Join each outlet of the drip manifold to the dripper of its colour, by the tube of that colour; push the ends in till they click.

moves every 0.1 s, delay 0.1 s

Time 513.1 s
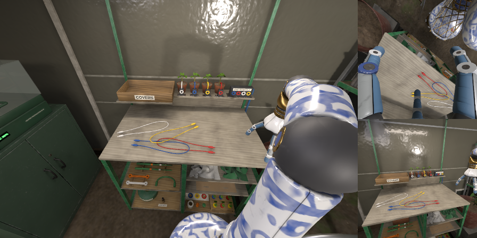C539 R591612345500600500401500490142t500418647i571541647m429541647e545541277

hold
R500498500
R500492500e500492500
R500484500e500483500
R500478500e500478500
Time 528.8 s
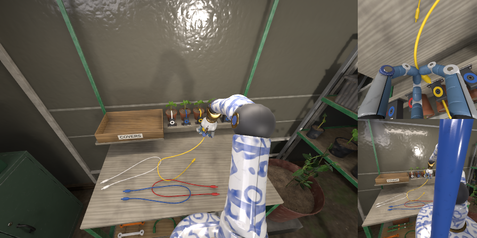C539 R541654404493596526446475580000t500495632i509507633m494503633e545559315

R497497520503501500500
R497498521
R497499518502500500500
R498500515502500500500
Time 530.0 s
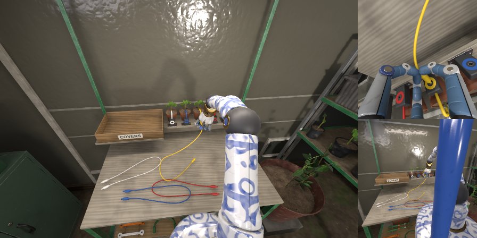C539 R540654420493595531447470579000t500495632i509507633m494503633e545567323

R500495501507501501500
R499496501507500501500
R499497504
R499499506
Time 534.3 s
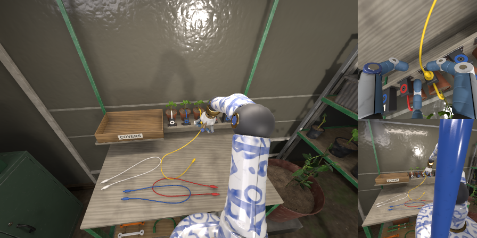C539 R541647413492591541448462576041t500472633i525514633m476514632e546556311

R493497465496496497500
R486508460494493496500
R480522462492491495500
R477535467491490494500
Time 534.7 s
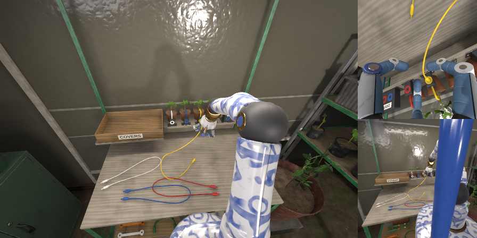C539 R536647398493594535440469574041t500472633i525514633m476514632e542550304

R477543475492489494500
R479547480492489494500
R483548485493491494500
R486548489494492494500
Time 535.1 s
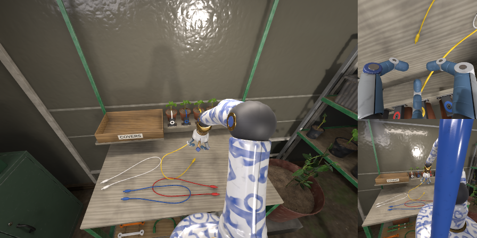C539 R527667387498597522427483566041t500472633i525514633m476514632e537555311

R491543493496494495500
R495535496497496497500
R497525498
R499516499500499500500
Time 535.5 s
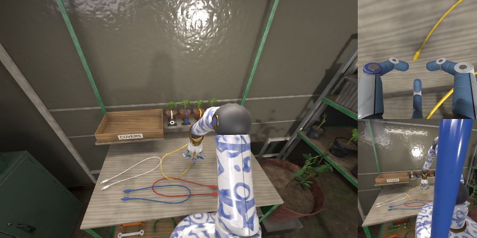C539 R523684384502599516421492561041t500472633i525514633m476514632e533563320

R500508499
hold
hold
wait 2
R496512500500498500500t500503500i497498500m502499501
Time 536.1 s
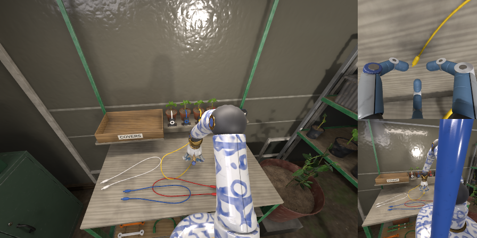C539 R523688384502599517421491560041t500472633i525514633m476514632e533564321

R493525499500497500500t500505500i495497500m504497501
R493529499500497500500m504497500
R496525499500498500500t500504500i495497500m505497500
R499517500i495497500m505497500
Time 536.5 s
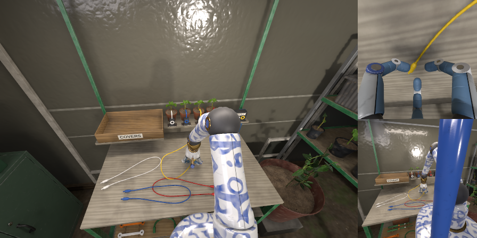C539 R521697383501599517418491557032t500477633i521512633m479512633e531570327

R500510500t500503500i495497500m505497500
R500505500t500503500i495497500m505497500
R500502500t500504500i495497500m505497500
R500501500t500504500i495497500m505497500
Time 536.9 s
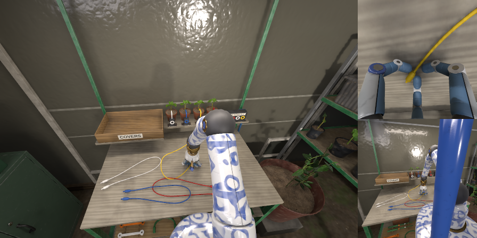C539 R520702383501599517418491557021t500480633i515508633m485509633e530572328

R500501500t500504500i495497500m505497500
Rt500504500i495497500m505497500
R500501500t500505500i495497500m505497500
Rt500499500i495497500m505497499
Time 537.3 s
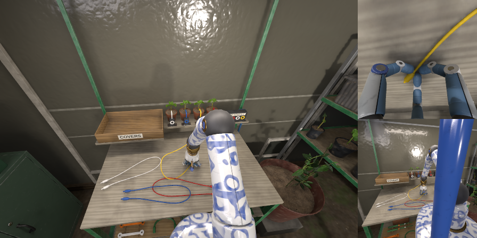C539 R520702384501599517418491557009t500485633i509505633m490506634e530572328

Rt500499500i495497500m506496499
Ri494497499
Ri494497499m505496499
Rm506496498
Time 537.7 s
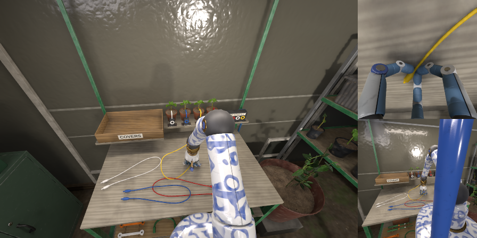C539 R520702384501599517418491557005t500483633i506503634m493504634e530572328

Rt500505497i493497495m507496494
R501502500t500513492i484492485m516491485
Rt500520486i477488475m524487474
Ri476488475m524487474
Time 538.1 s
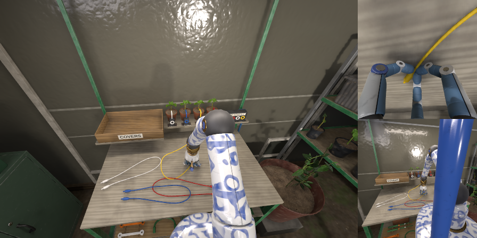C539 R520702383501599517418491557001t500485632i505502633m495503633e530572328

Rt500518486i476488474
Rt500516489i478488478m522488478
Rt500517487i476487475m524486474
R500498500t500518486i475487473m524486473
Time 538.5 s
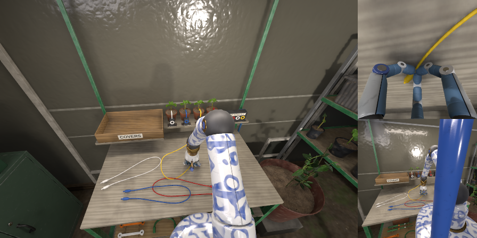C539 R520702383501599517418491557000t500487632i505502633m495503633e530572328

R500494500
R500490500t500517487i476488475m523487475
R500486500t500514491i480490482m519489482
R500481500t500510494i484492487m515491487
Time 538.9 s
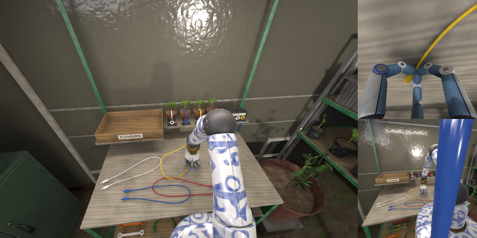C539 R520698383501599517418491557000t500487632i505502633m495503633e530570326

R500477500t500509495i486493489m513492489
R500471499
R500470500m514492488
R500480500
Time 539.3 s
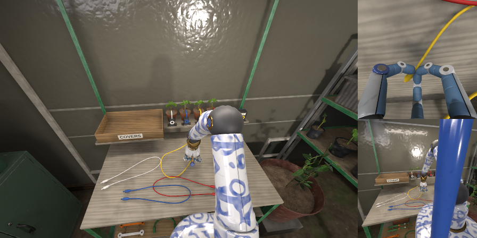C539 R520686383501599517418491557001t500486632i505502633m495503634e532563321

hold
hold
hold
R501489500t500510493i484492487m515491487
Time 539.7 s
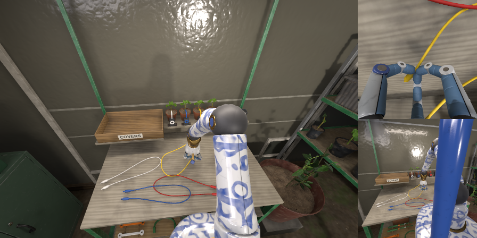C539 R520685383501599517418491557001t500486632i505502633m495503634e533562320

R502478500t500511493i483492486m516491486
R506467500500497499500m516491485
R511459500499494497500
R520452500499491495500t500512492i482491484m518490484
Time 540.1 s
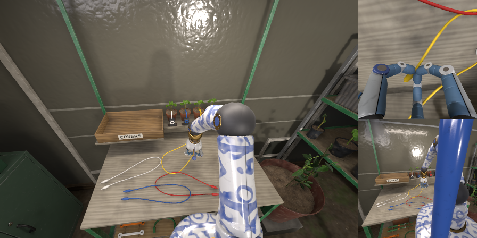C539 R523671383502599517415493553000t500486632i505502633m495503634e535556312

R529451500499487493500t500515490i479489480m520488480
R536454501499484491500t500517487i477488476m522487476
R542459502499483490500t500519485i475487472m525486472
R546465502500483490500t500520483i473485468m527485468
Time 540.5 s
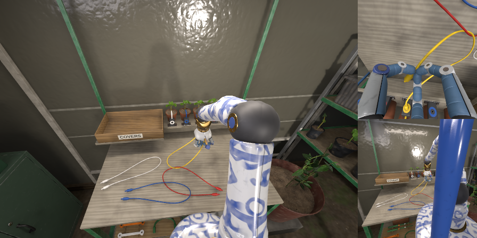C539 R539651384511598517406505533000t500487632i505502633m495503633e540549302

R550470502501482489500t500522481i471484464m528484464
R553476503502482489500i471484465
R554481505503483490500
R556486508503484491500t500521483i472485467m527484467
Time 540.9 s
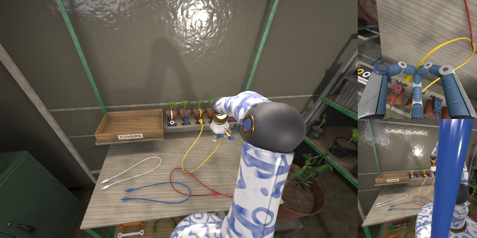C539 R562640385520595524402519507000t500488632i505502633m496502633e544546296

R558491511503485492500t500518487i475487474m524486474
R555499514503488493500t500515489i478488478m522488478
R549506518503491494500t500517487i475487475m524486475
R535513521502495497500t500520484i473485470m526485470
